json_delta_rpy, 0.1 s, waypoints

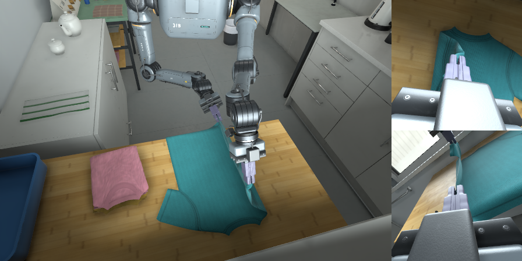R 487 133 942, 95 31 0, 29 -87 -40, 3. L 795 214 1003, 55 18 -82, 31 -95 0, 3. Base. Camera 1103 42 1600, -63 0 -77, -4 100 3

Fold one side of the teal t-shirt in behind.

{"right": {"position": {"x": 3.4, "y": -11.6, "z": -5.3}, "rotation": {"roll": 12.0, "pitch": 4.2, "yaw": 0.3}, "grip": 0.00}, "left": {"position": {"x": 6.5, "y": -21.5, "z": -9.3}, "rotation": {"roll": -0.2, "pitch": 0.4, "yaw": 0.2}, "grip": 0.06}, "base": {"forward": 0.0, "left": -0.1, "turn_left": 0.0}}
